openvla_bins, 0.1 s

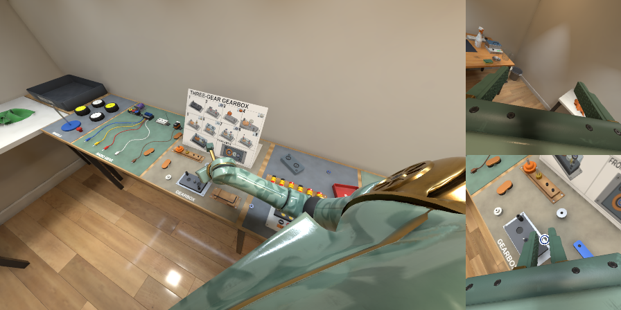R -117 61 664, -44 5 90, 79 -46 41, 18. L -637 208 -144, -97 21 -9, -23 -89 40, 110. Base. Head -31 48. Camera 640, 0 -66 -75

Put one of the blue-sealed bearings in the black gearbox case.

110 128 127 128 120 120 0 128 128 128 128 128 128 255 128 128 128 128 128
